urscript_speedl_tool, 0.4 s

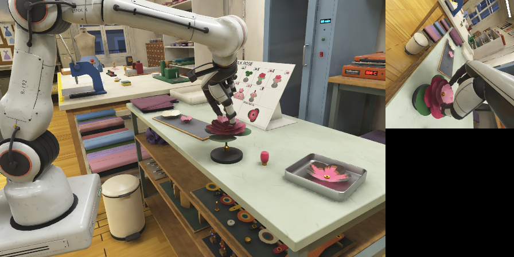R 90 249 791, 30 94 14, -37 -2 93, 40, tips 21 24 176, 21 108 178, 9 64 90, -14 60 80, -31 59 72. Base. Camera 398, -2 34 94, 100 6 0

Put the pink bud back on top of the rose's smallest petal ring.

speedl(in_tool([0.000, 0.000, 0.000, 0.00, 0.00, 0.00]), a=5)
rq_move(167)
set_thumb([0.000, -0.010, 0.000])
set_index([0.000, 0.010, 0.000])
set_middle([0.000, -0.003, 0.020])
set_ring([0.001, -0.004, 0.023])
set_little([0.000, -0.006, 0.017])
set_base([0.000, 0.000, 0.000])
